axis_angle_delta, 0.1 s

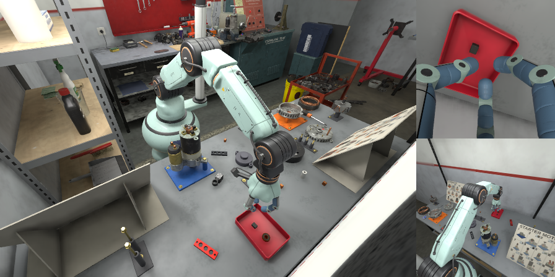R 622 3 101, 1 0 -100, 5 100 0, 21, tips 0 -18 146, 16 10 147, -17 9 146. Base. Camera 802 -302 658, -64 41 -65, 55 84 -1

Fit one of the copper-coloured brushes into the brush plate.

position: -0.9 4.5 1.2; rotation: 0.02 0.06 -1.00 8.2; gripper: 2.1; thumb: 0.0 -0.1 0.1; index: 0.0 0.0 0.0; middle: -0.1 0.0 0.0
base: 0.0 0.0 0.0
